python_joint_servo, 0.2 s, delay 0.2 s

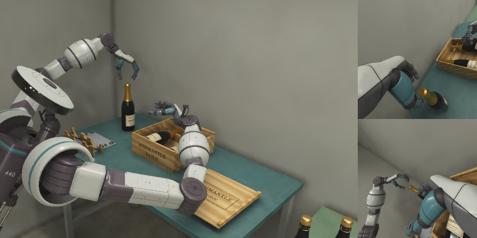R joints 103 37 -57 89 141 -42 25, 792 45 279, -50 86 0, 86 50 0, 108, tips 21 -6 153, 30 122 155, 6 122 154. L joints 143 50 -79 64 99 -80 -14, 902 408 359, 0 -1 -100, -86 51 -1, 58, tips 21 -19 153, 30 -97 155, 6 -97 155. Torso joints 275. Base. Camera -406 -1176 930, 69 61 -38, 67 -74 4
right.servo_j([1.792, 0.646, -0.993, 1.562, 2.458, -0.736, 0.445])
right.gripper.move(0.108)
right.move_thumb(0.021, -0.006, 0.153)
right.move_index(0.030, 0.122, 0.155)
right.move_middle(0.006, 0.122, 0.154)
left.servo_j([2.504, 0.868, -1.387, 1.113, 1.732, -1.392, -0.243])
left.gripper.move(0.058)
left.move_thumb(0.021, -0.019, 0.153)
left.move_index(0.030, -0.097, 0.155)
left.move_middle(0.006, -0.097, 0.155)
torso.move(0.275)
base.move(0.000, 0.000, 0.000)

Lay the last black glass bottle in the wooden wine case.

right.servo_j([1.787, 0.646, -0.993, 1.562, 2.459, -0.736, 0.441])
right.move_index(0.030, 0.123, 0.155)
left.servo_j([2.460, 0.895, -1.407, 1.141, 1.732, -1.335, -0.249])
left.gripper.move(0.054)
left.move_thumb(0.021, -0.022, 0.153)
left.move_index(0.030, -0.094, 0.155)
left.move_middle(0.006, -0.093, 0.155)
torso.move(0.278)
